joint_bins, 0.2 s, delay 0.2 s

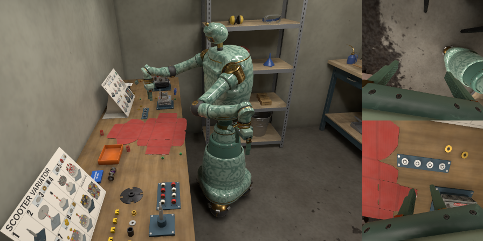R joints 70 26 -54 84 116 -138 91, 538 -169 122, 0 2 -100, 15 -99 -2, 34. L joints 69 14 95 120 64 131 0, 154 573 83, 0 0 -100, 0 -100 0, 110. Torso joints 348. Base. Camera 711 1599 832, -20 -87 -46, -97 24 -4

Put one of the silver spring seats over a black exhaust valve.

131 107 132 89 100 150 87 79 128 128 128 129 128 128 128 255 128 128 128 128
